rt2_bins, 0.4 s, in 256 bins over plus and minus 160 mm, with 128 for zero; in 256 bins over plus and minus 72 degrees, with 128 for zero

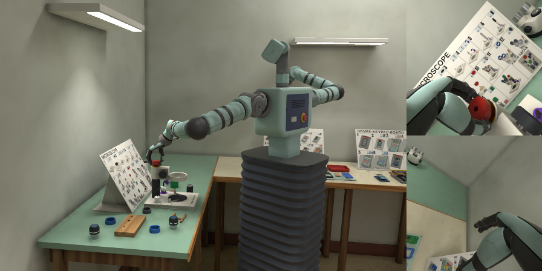R 304 -476 482, 0 0 -100, 100 7 0, 81, tips 13 -10 103, 18 89 104, 3 90 105. L 425 451 201, 0 0 -100, -85 -53 0, 35, tips 13 -15 105, 20 -64 105, 5 -62 106. Base. Camera -843 1513 631, 66 -73 -17, -74 -67 2

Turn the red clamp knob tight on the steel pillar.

0 128 128 128 128 128 128 0 128 128 128 128 128 128 128 128 128 127 128 128 128 128 128 207 131 100 115 126 145 123 127 141 121 128 128 128
